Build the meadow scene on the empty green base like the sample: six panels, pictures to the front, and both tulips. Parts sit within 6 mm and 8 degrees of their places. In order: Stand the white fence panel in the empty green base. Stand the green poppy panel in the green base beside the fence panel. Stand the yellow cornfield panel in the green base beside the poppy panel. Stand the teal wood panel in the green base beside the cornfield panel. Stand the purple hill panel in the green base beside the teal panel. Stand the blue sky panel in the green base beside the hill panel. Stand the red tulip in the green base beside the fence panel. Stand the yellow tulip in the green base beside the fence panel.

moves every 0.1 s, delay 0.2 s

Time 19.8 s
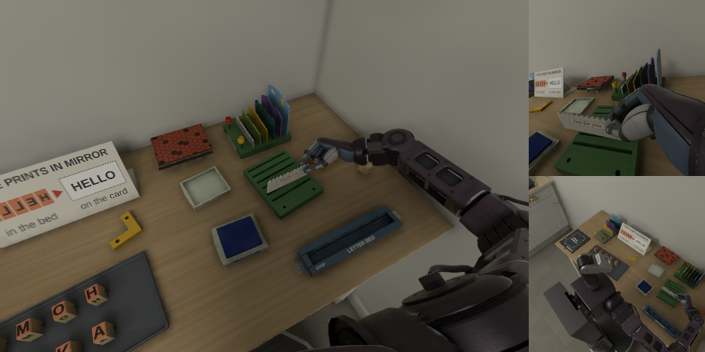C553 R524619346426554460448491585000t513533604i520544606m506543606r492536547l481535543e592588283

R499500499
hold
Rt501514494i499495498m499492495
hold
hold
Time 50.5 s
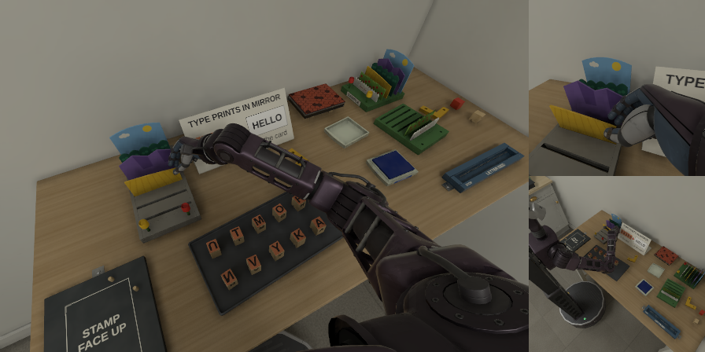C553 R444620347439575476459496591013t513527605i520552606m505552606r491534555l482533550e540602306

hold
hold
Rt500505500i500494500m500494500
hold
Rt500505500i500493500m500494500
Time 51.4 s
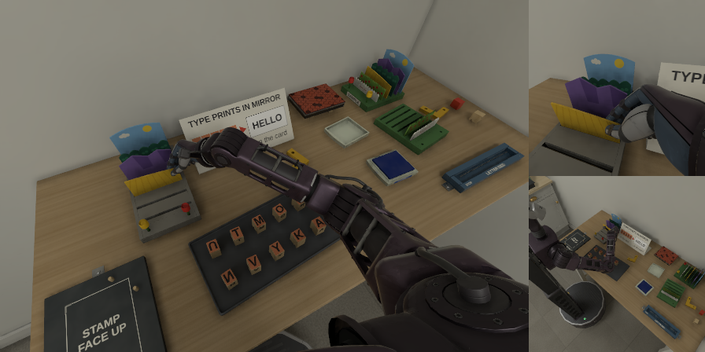C553 R442621346439575476459496591002t513532605i520546606m505546606r491534555l482533550e539602306

Rt501515493i498495497m500495496r500500497l501500498
Rt501516493i498495497
Rl501500498
R500496499t502514495m499496498r500500498l501500498
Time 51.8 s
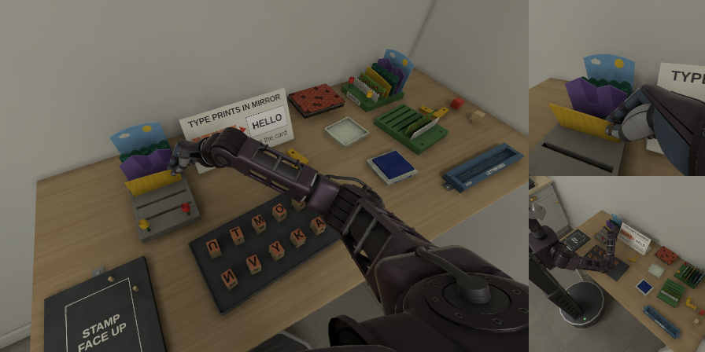C553 R442621346439575476459496591000t513532605i519542606m506543605r491534554l482533548e539602306

R499492499r500500498
R499487499r500500498l500500498
R501483499
R509480500500499500500r500500498l500500498
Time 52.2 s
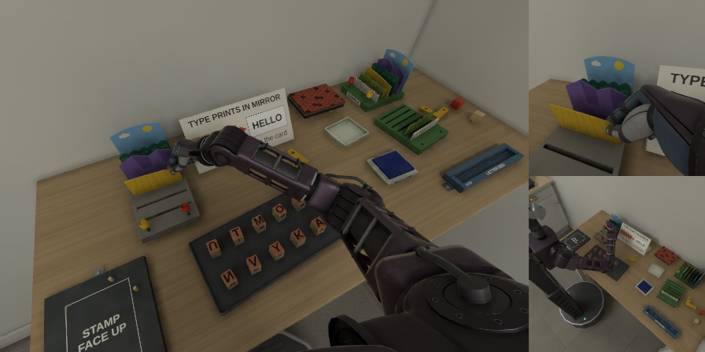C553 R442620346439575476459496591000t513532604i519542605m505544605r492534551l483533546e539602306

R519481501
R534485503499498501500
R546489505499497502500i500496498r500501498l500501499
R555493506499496503500
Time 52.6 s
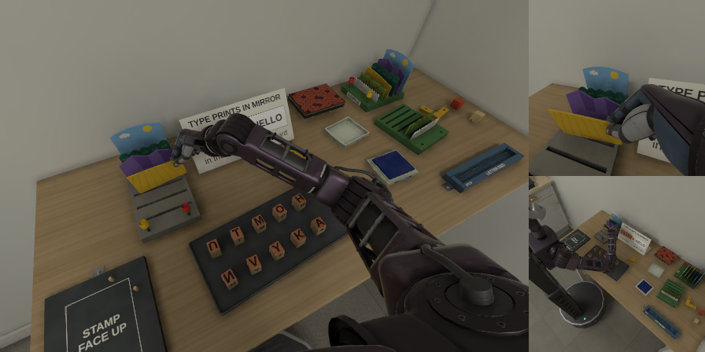C553 R446613347439575476458496591000t512532604i519542605m505544605r492533550l482533544e542599308

R557496506498496503500
R551499505498497502500
R542499504499497502500
R531500503e527488493
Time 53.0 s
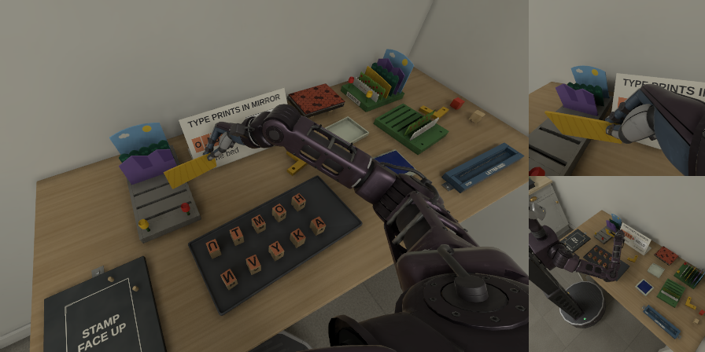C553 R468610350437572471454496589000t512532604i520542605m505544605r492534548l482534543e560595306

R522501502
R512500501
hold
Rt503515494i498497498r500501499l500501499
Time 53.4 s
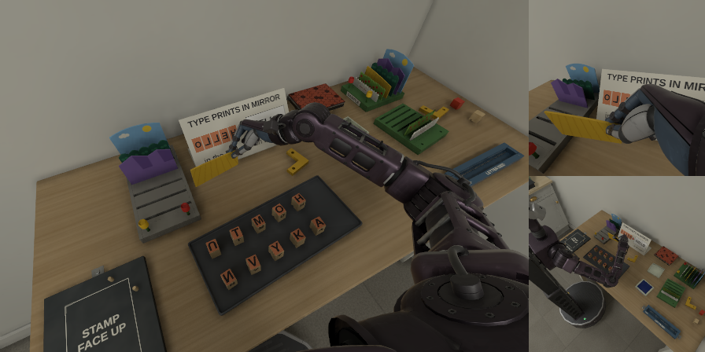C553 R480610351437571469452496588000t512532604i520542605m505544605r492534548l482534543e571591303

hold
hold
B500498500
B501493500
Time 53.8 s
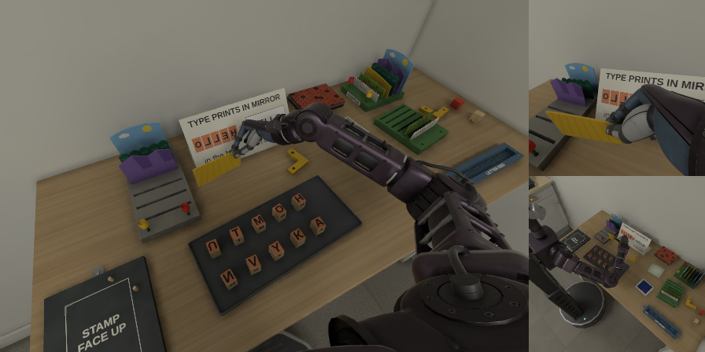C553 R481610351437571469452496588000t512532604i519542605m505544605r492535547l482535543e572591303

B502486500
B503478500
B503471500
B504464500
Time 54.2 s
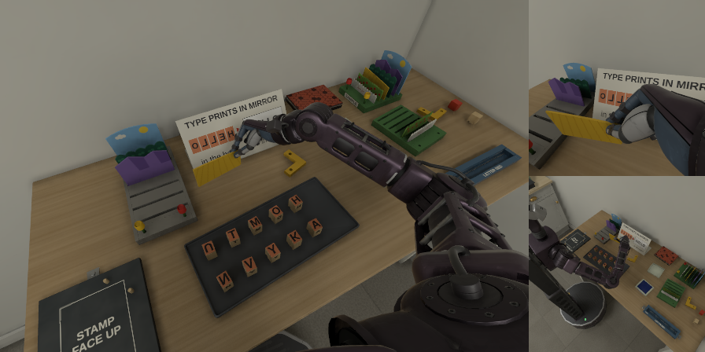C553 R481610351437572469452496588000t512532604i519542605m505544605r492535547l482535542e572591303

B505458500
B506453500
B506448501
B506444501
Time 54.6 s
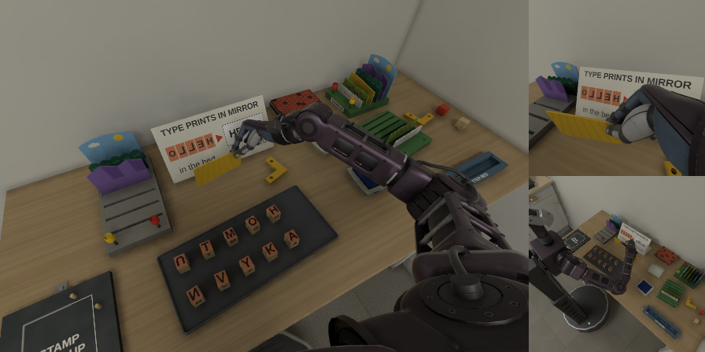C553 R481610351437572469452496588000t512532604i519542605m505544605r492535547l482535542e570591302

B507440500
R500500499 B507438500
B507437500
B507437500
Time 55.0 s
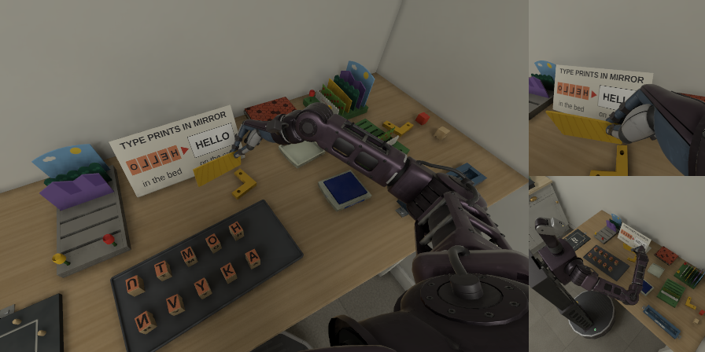C553 R481610351437571469452496588000t512532604i519542605m505544605r492535547l482535542e569591301

B507438500
B507439501
Rt504515494i500497498r500501500 B507441500
B507443500
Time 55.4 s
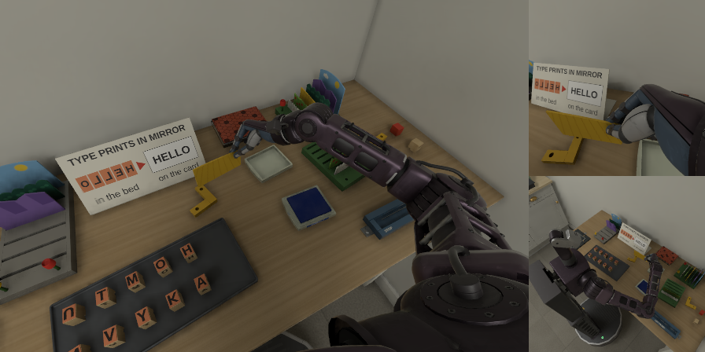C553 R481611351437571469452496588000t512532604i519542605m505544605r492535547l482535542e569591301

B506448500
B506453500
B505459500
B504465500
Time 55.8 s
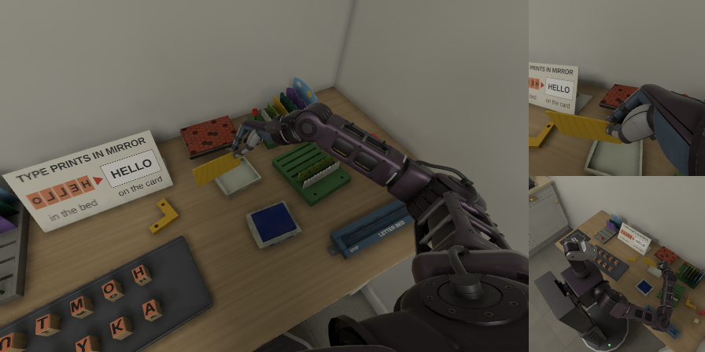C553 R481611351437571469452496588000t513532604i520542605m505544605r492536547l482535542e569591301

B503472501
B503479500
B502486500
B501493500
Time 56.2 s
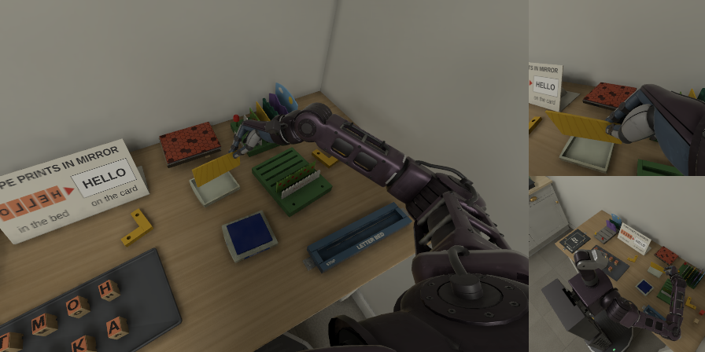C553 R480611351437571469452496588000t513532604i520542605m505544605r492536547l482535542e571591302

hold
hold
hold
hold
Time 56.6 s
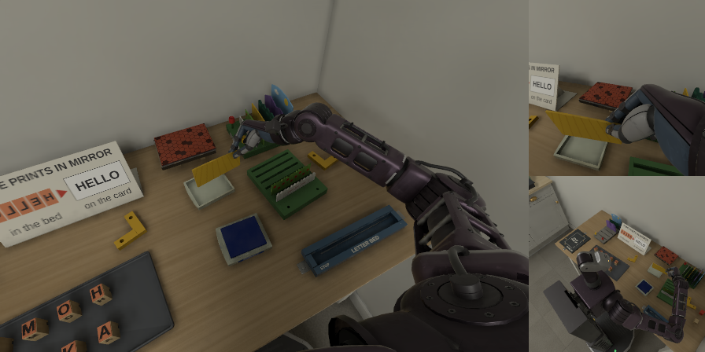C553 R481610351437571469452496588000t513532604i520542605m505544605r492536547l482535542e572591303

R508499501
R516499501499500500500
R528498503498500501500
R538498504497501501500
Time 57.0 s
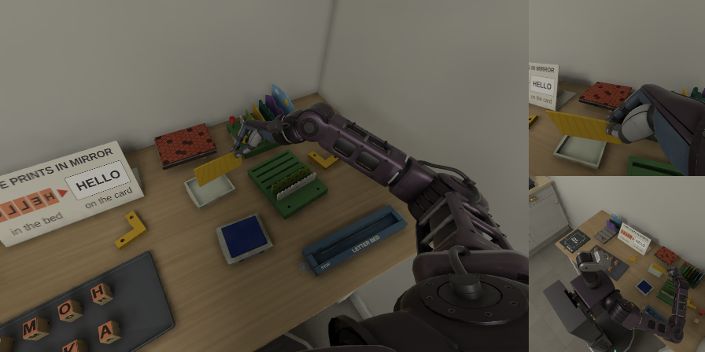C553 R483610351437571469452496588000t513532604i520542605m505544605r492536547l482535542e572590302

R546499506496501502500
R551500507495501502500
R551502507494501503500
R549503506494501502500
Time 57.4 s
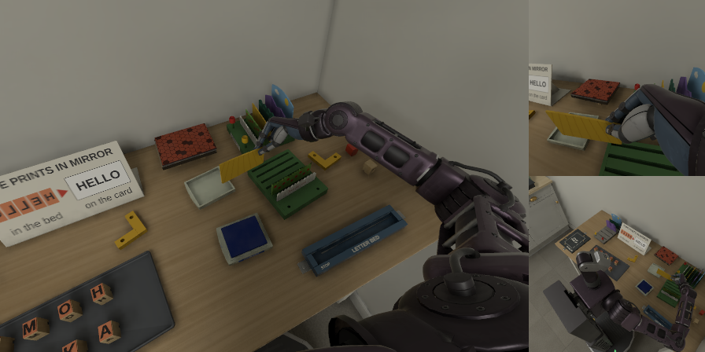C553 R496610353436569467453498588000t513532604i520542605m505544605r492536547l482535542e581587298

R543506505495501502500
R535508505497501501500
R523510503
R514510501
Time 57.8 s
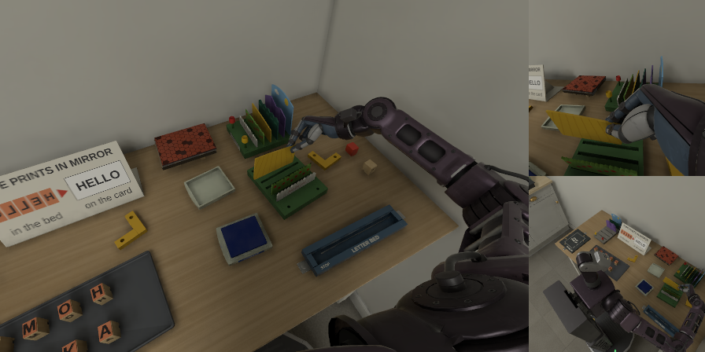C553 R517612356433564463455504589000t513532604i520542606m505544605r492536547l482535542e588583293

R506507500
hold
hold
hold
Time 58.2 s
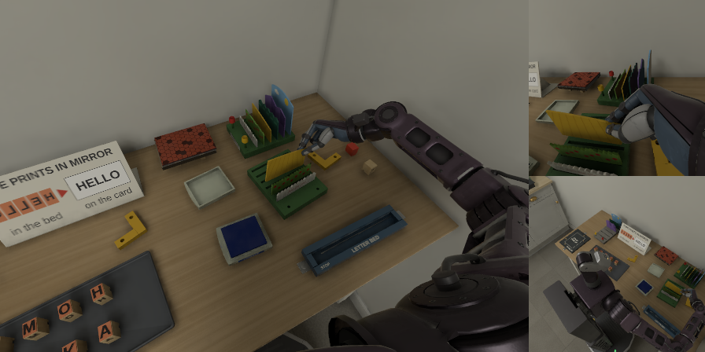C553 R522615357432564463455504589000t513532604i520542606m505544605r492536547l482535542e589584292

hold
R500502497501500501500
R501505495502500502500
R501506496502500502500
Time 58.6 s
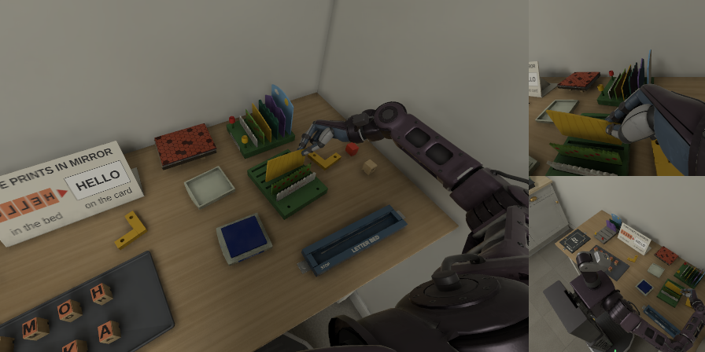C553 R522615357433564463455504589000t513532604i520542606m505544605r492536547l482535542e589584292

R500504498
R499505499
R498507499
Rt504515494i499496498
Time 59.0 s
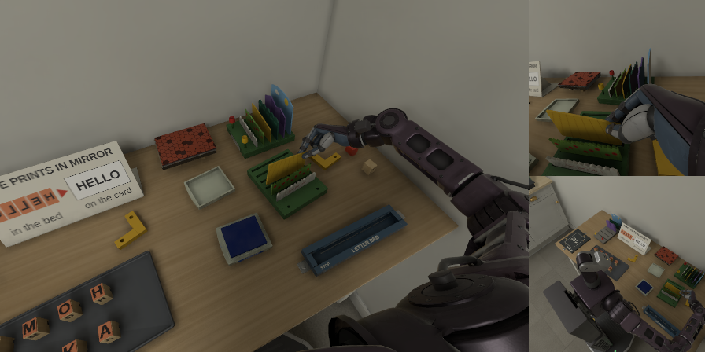C553 R523617356431563464455501589000t513533604i520543606m505544605r492536547l482535542e589585290

R499502499
hold
hold
hold
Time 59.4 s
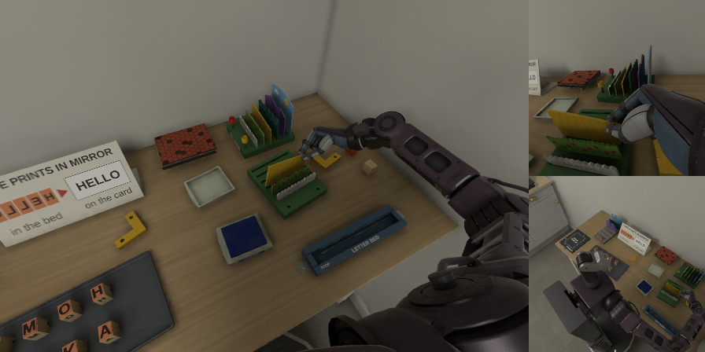C553 R522619356431563464455501589000t513533604i520542606m505544605r492536547l482535542e589586290

R500502500502500498500
R500504500504500496500
R499503499505499493500
R497501498506500491500
R496500497506500492500
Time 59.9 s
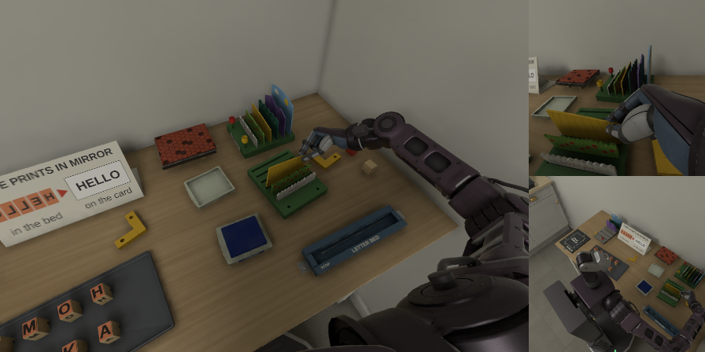C553 R523620356433566466455500589000t513533604i520542606m505544605r492536547l482535542e589586290

R496501497504500494500
R498502498502500497500
R498502499t503511496i499497499m500496498
Rt501504499i500499500m500499500
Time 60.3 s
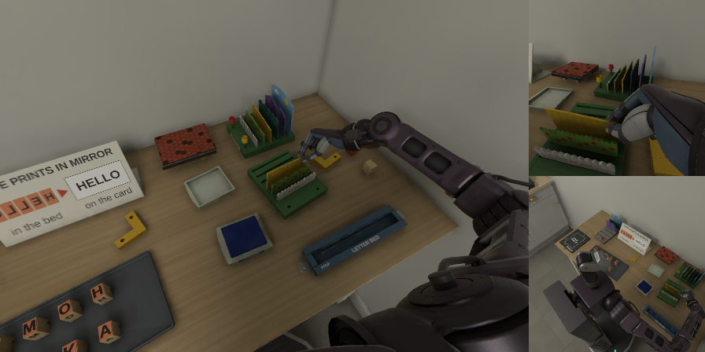C553 R522621356440574470454499589000t513533604i520542606m505544605r492536547l482535542e590584290

Rt500499500i500501500m500501500
Rt500497500i500503501m500503500
Rt500495500i500506501m500505500
Rt500494500i501512500m500506500r500500503l500499503
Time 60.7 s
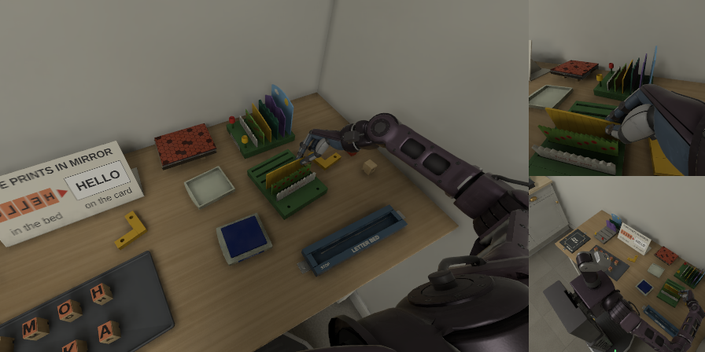C553 R522622355441575471455499589000t513531605i520543606m506545606r492536547l482535542e590584290

Rt500496500i500509499r500499503
Rt499500500i500505499r500498506l500499505
Ri499501499l500499502
Ri500499500r499500503l500500501
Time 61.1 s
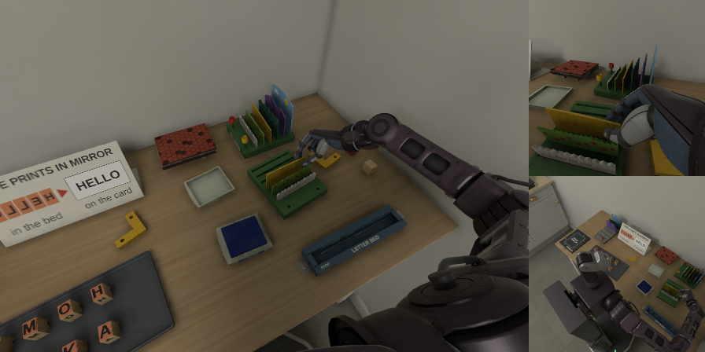C553 R522622355441575471455499589013t513525605i520551606m506551605r492536549l482534545e590584290

Rr500500503l501499503
Rr500500502l501499502
Rl501499502
Rl500500501
hold
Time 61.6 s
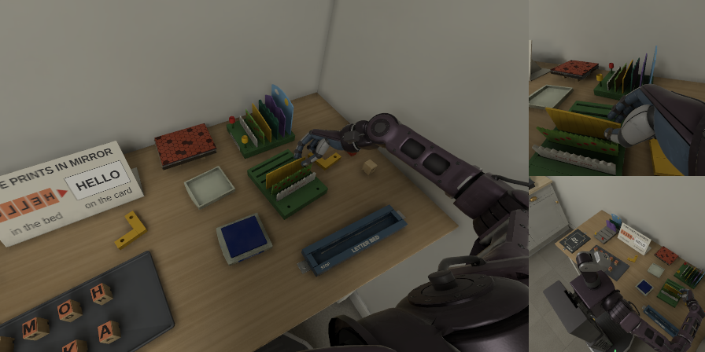C553 R522622355440575471455499589012t512527605i520552606m506552605r492534555l482532550e590584290

hold
R505492502
R509485505
R501481505
R486482503501500499500
R467483501501500497500
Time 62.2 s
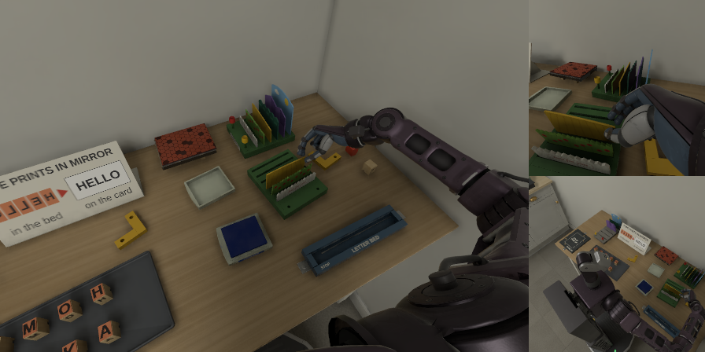C553 R524618357441575471455499589012t512527605i520552606m506552605r492534555l482532550e591582290

R454483500502500496500
R446483499503501495500
R443484498504501494500
R442484498505501493500
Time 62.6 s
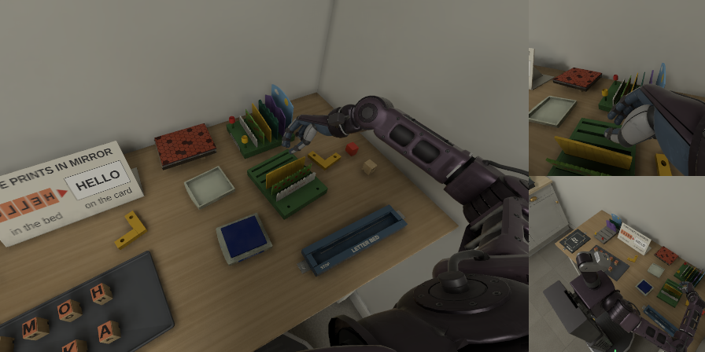C553 R513612357443577472454499589012t512527605i520552606m506552605r492534555l482532550e587582295

R442485497505501492500
R442485497505501492500
R441486497506501492500
R441486497506501491500
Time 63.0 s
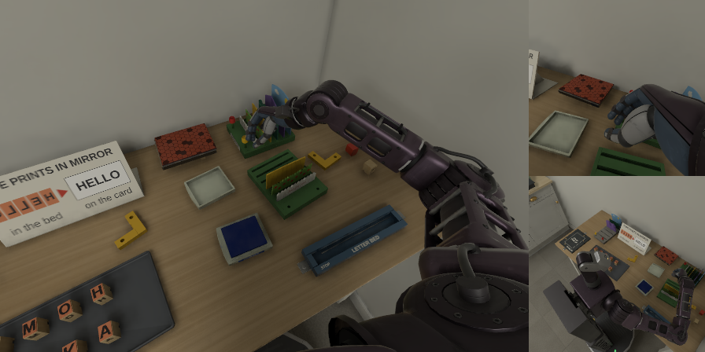C553 R489606357451584478455498589012t512527605i520552606m506552605r492534555l482532550e575585304

R441487496506501491500
R441487496505500492500e447486523
R441487496505500493500e450474523
R443487496504501493500e451468520
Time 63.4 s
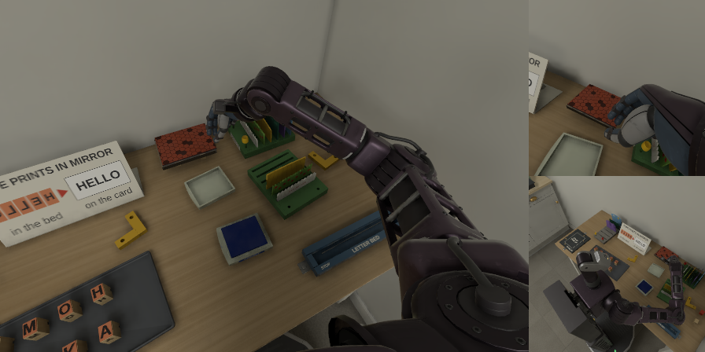C553 R466601356461591485456497590012t512527605i520552606m506552605r492534555l482532550e555586314

R445488496504501494500e450468515
R450489496503500496500e453475508
R457491497502500497500
R468494497
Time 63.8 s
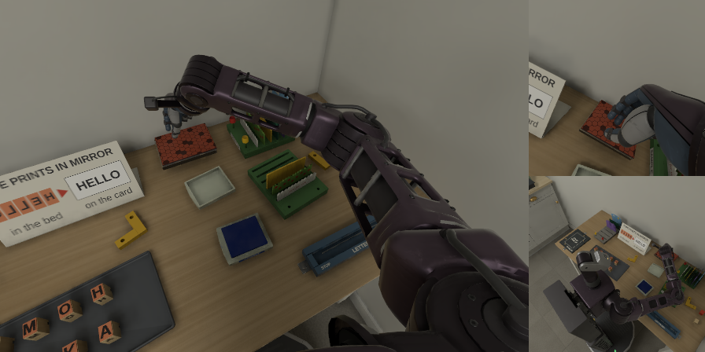C553 R445597355470595490456496590012t512527605i520552606m506552605r492534555l482532550e535574322

R477495498
R489497498
hold
hold
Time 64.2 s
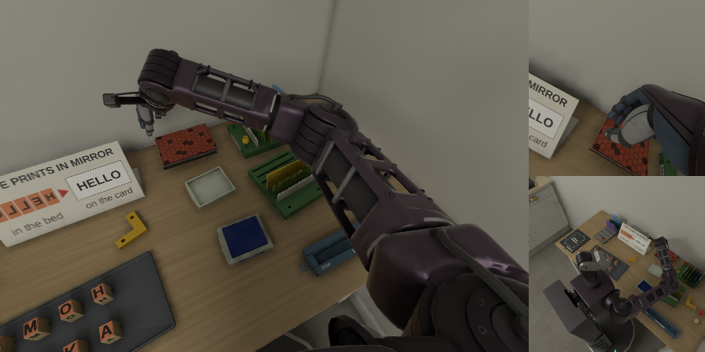C553 R433595355472595490456496590012t512527605i520552606m506552605r492534555l482532550e521570322

hold
R499499499 B500505500
B499513500
R497499498501500500500 B497523500
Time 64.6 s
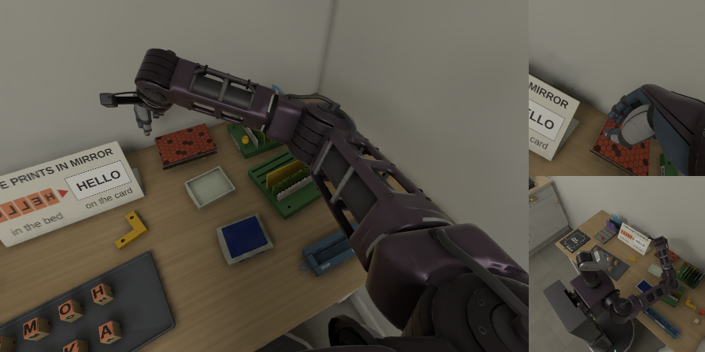C553 R433595355471595491456496590012t512527605i520552606m506552605r492534555l482532550e520570322

B496532500
B496540500
B495547500
B494553500
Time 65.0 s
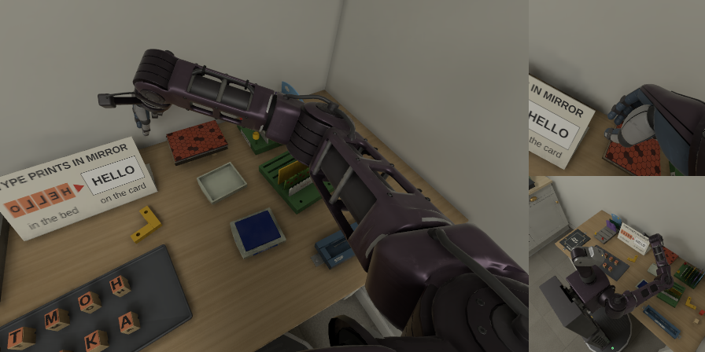C553 R432594354471595491456495590012t512527605i520552606m506552605r492534555l482532550e519570321

R500500499 B493560500
B493564500
B492567501
B492569501
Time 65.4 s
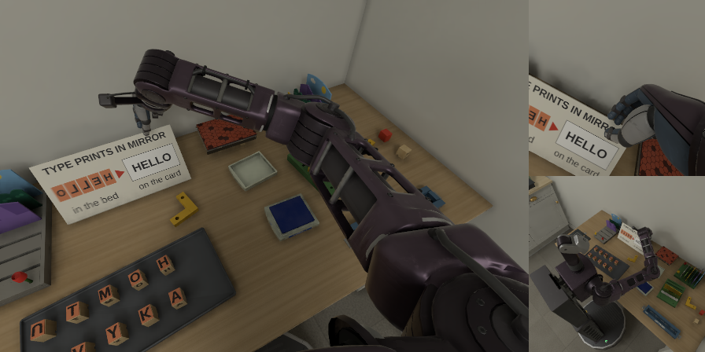C553 R432594354471595491456495590012t512527605i520552606m506552605r492534555l482532550e522570323

B492571500
B493571500
B493567500
B493564500
